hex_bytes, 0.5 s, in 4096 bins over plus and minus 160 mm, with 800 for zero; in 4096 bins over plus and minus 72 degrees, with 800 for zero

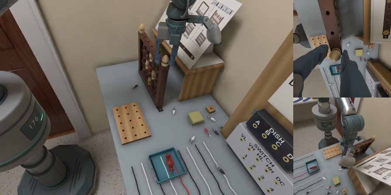R 108 397 556, 0 100 0, 99 0 -11, 40. Camera 690, 3 74 67, 100 -4 0

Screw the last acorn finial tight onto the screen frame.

8B879F8008098051CD8F0
